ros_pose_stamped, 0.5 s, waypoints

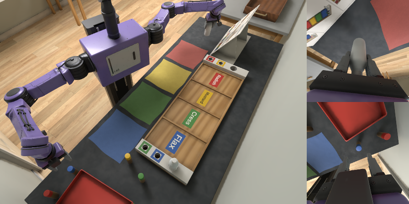R 441 -503 1003, 0 0 -100, 10 -99 0, 56. L 31 779 945, -31 15 -94, -43 -90 -1, 46. Base. Camera 864 -283 1800, -47 30 -83, 56 83 -3
right_pose: {position: {x: 0.4411, y: -0.5026, z: 1.0031}, orientation: {x: 0.999, y: 0.051, z: -0.002, w: 0.001}}
right_gripper: {position: 0.0560}
left_pose: {position: {x: 0.0308, y: 0.7791, z: 0.9452}, orientation: {x: -0.960, y: 0.218, z: 0.170, w: 0.042}}
left_gripper: {position: 0.0456}
base: {forward: 0.0000, left: 0.0000, turn_left: 0.000}

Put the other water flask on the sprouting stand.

right_pose: {position: {x: 0.4412, y: -0.5033, z: 1.0027}, orientation: {x: 0.999, y: 0.051, z: -0.002, w: 0.001}}
left_pose: {position: {x: 0.1759, y: 0.6248, z: 0.9668}, orientation: {x: -0.919, y: 0.355, z: 0.162, w: 0.064}}
left_gripper: {position: 0.0356}
